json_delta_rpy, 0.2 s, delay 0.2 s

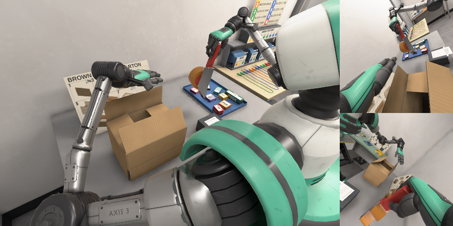R 529 -278 352, 3 26 -96, -2 96 26, 14, tips 19 31 124, 16 62 126, 0 57 124, -10 43 56, -22 41 51. L 460 138 303, 13 -20 -97, -50 83 -24, 29, tips 55 -104 74, 27 -143 97, 5 -153 102, -18 -145 97, -40 -121 88. Base. Camera -13 383 692, 59 -46 -66, -57 -82 7

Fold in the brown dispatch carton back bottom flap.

{"right": {"position": {"x": -15.2, "y": -20.3, "z": 28.2}, "rotation": {"roll": 7.8, "pitch": 0.0, "yaw": -0.6}, "grip": 0.00, "thumb": {"thumb_x": -1.6, "thumb_y": 0.3, "thumb_z": 0.4}, "index": {"index_x": 0.1, "index_y": 1.0, "index_z": 0.4}}}
